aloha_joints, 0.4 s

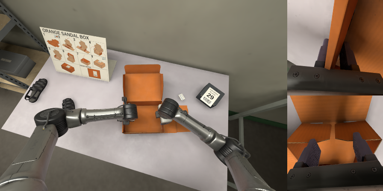R joints 20 26 -52 114 33 -103 139, 361 -110 96, 0 1 -100, -99 -16 0, 70. L joints 46 26 -94 101 44 -96 83, 359 125 36, -1 33 -94, 2 -94 -33, 25. Torso joints 480. Base. Head 0 69. Camera 216 0 803, 36 0 -93, 0 -100 0
[0.811, 0.458, -1.643, 1.762, 0.764, -1.670, 1.449, 0.26, 0.350, 0.457, -0.913, 1.987, 0.577, -1.800, 2.433, 0.74, 0.480, 0.000, 0.000, 0.000, 0.000, 1.200]

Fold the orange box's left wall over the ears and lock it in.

[0.795, 0.533, -1.598, 1.830, 0.777, -1.525, 1.416, 0.13, 0.371, 0.556, -0.889, 2.067, 0.658, -1.818, 2.355, 0.33, 0.481, 0.000, 0.000, 0.000, -0.002, 1.199]
